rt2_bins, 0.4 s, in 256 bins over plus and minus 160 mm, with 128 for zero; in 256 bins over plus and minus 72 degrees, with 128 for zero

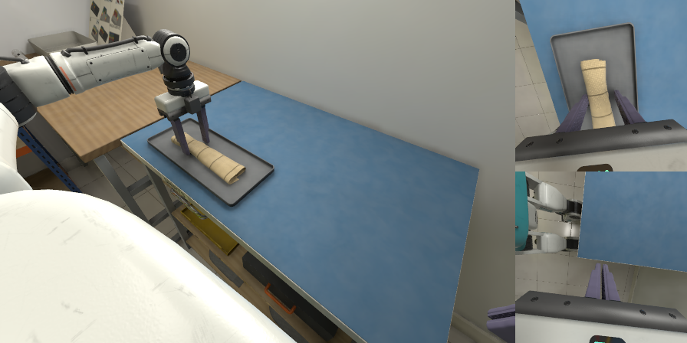R 351 -161 917, 1 7 -100, 100 -7 0, 5. L 435 499 823, 0 0 -100, 100 -8 0, 63. Base. Camera 135 48 1230, 56 41 -72, 60 -80 0

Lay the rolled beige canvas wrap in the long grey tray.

0 128 128 128 128 128 128 241 128 128 138 128 128 128 125 128 128 128
